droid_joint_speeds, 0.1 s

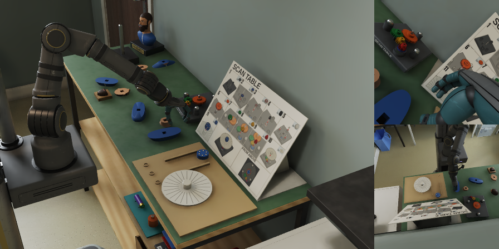R joints -57 20 -71 122 67 24 -60, 496 -40 84, 3 1 -100, 100 -6 3, 41, tips 13 14 104, 20 68 105, 5 67 105. Torso joints 516. Base. Camera -102 -1350 1037, 36 75 -56, 90 -44 0

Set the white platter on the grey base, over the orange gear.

[0.74, -0.14, 0.02, 0.07, 0.16, 0.42, -0.81, 0.57, 0.000, 0.000, 0.000, 0.000, 0.000, 0.000, 0.000, 0.000, 0.000, -0.001, 0.000, 0.000, 0.00]
